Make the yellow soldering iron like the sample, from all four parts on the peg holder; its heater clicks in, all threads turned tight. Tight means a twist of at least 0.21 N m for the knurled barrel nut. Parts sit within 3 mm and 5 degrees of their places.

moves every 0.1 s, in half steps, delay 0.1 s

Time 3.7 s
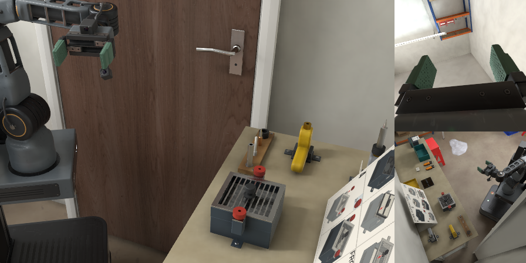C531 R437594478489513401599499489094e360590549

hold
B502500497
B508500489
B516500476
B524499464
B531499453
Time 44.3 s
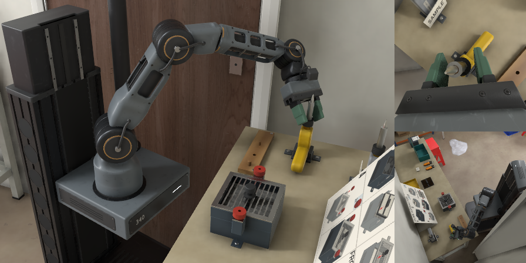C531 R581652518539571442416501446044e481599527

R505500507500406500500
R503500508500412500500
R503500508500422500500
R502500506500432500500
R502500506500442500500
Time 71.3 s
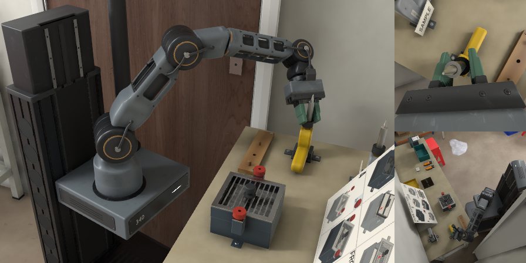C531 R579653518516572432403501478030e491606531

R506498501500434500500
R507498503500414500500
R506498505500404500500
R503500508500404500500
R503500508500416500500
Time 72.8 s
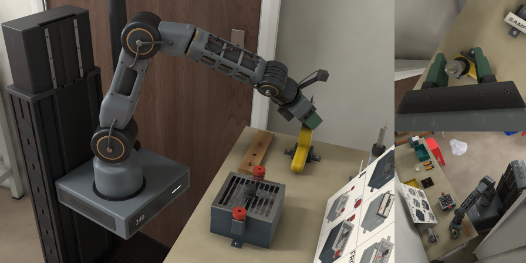C531 R581653521565571527539499408045e468593516

R496500508499410498500
R495502506499402498500
R492502506500404500460
R492502503500418500460
R494502502500440500460
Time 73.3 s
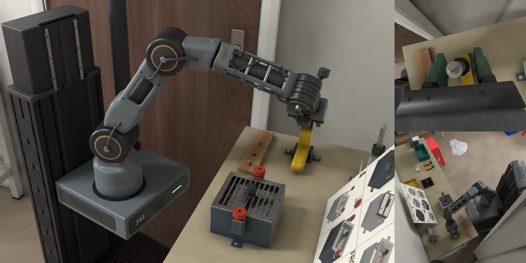C531 R580653523522572566595498470045e487603509

R496502501500468500500
hold
R502500499500516500500
R504500499500538500463
R509498499500564500500
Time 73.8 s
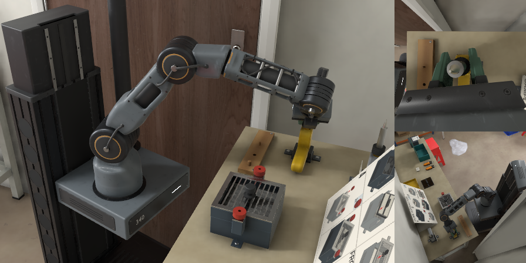C531 R579654523521572567596499472029e488603508

R509498496500584500500
R511498495500596500500
R508498494500596500500
R507498493500586500500
R504498492500572500500
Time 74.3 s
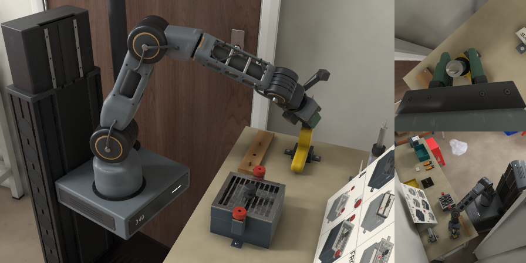C531 R581653522562571532546499411029e470594515

R503498493500562500500
R501498494500554500500
R501498494500548500500
R501498494500546500500
R501498494500546500500
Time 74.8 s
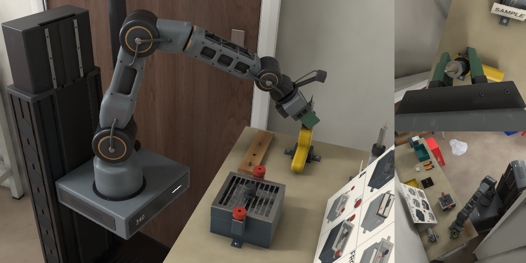C531 R582653521570571499499500400029e466592519

R499498496500548500500
R500498493500554500500
R500498493500558500500
R498496494500556500500
R498496494499550498500
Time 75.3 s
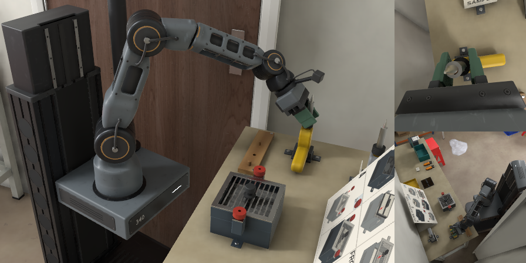C531 R581653519564571470457500409029e469593522

R498496494500548497500
R498496494500548500500
R497496495500548500500
R497496495500548500500
R497496495500548500500
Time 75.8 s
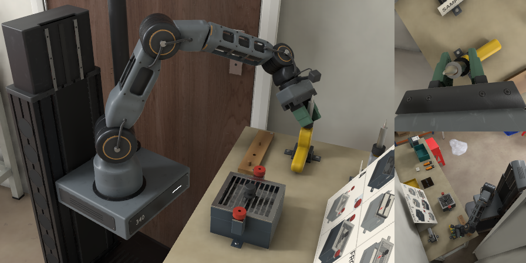C531 R581653518544571446422501438029e478598526

R495498496500548500500
R496498498500550500500
R496498498500550500500
R497498500502542499500
R497498500502530499500
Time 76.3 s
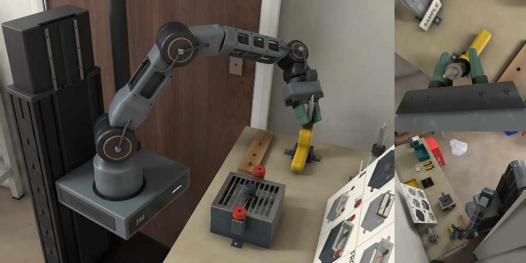C531 R580654517522572434405501470030e487603529

R497498502500518500500
hold
hold
R500498503502504499513
hold
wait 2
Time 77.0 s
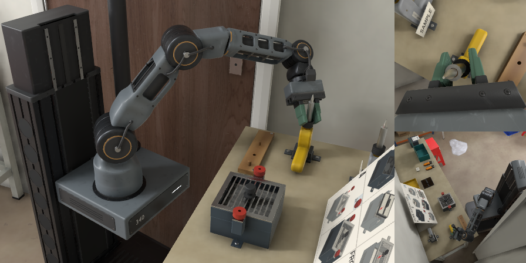C531 R579653517516571432402502479029e490605530

hold
hold
R500500503501502502518
R496488512
R491472526500498500500
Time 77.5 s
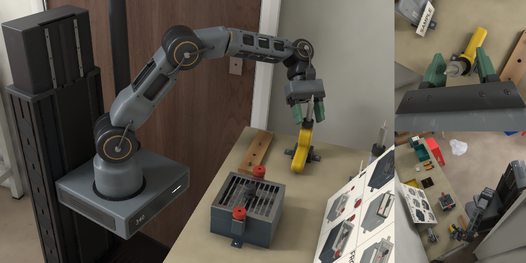C531 R580653518515572432402502480056e491606531

R482456537500494500500
R476448542503490500500
R469452532505478504500
R463462516508468504500
R457468508509464506500
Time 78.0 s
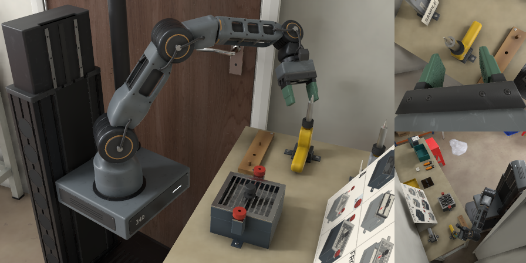C531 R573641527524574437406501465060e481599531

R457470508509464506500
R459472507511464505500
R462474505510466503500
R469480505507474503500
R481486504505484504500
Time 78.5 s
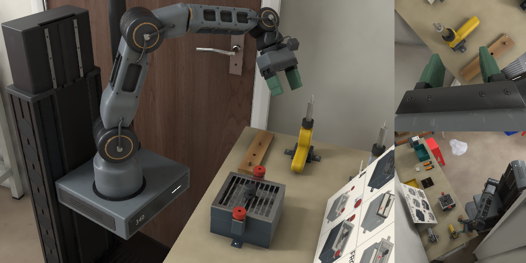C531 R562634529538579452421501439060e463592525

R491494501502492503500
R497498500
hold
hold
hold
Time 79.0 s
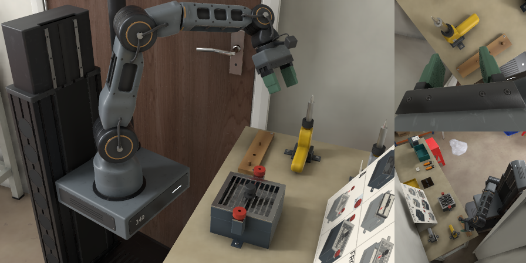C531 R561633529539580455423501436060e462591524

hold
hold
hold
hold
hold
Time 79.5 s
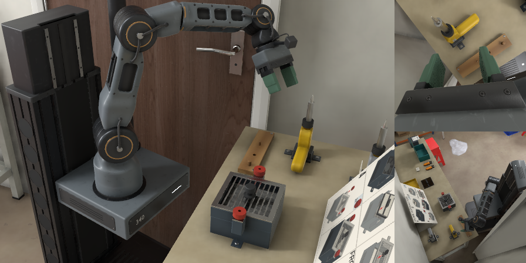C531 R561633529539580455423501436060e462591524

hold
hold
hold
hold
hold
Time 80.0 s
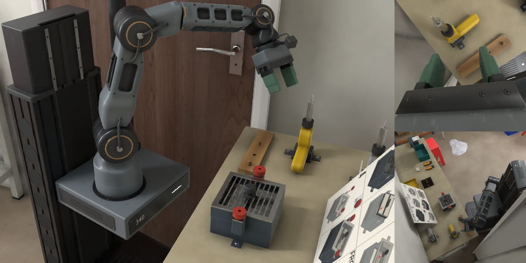C531 R561633529539580455423501436060e462591524

done
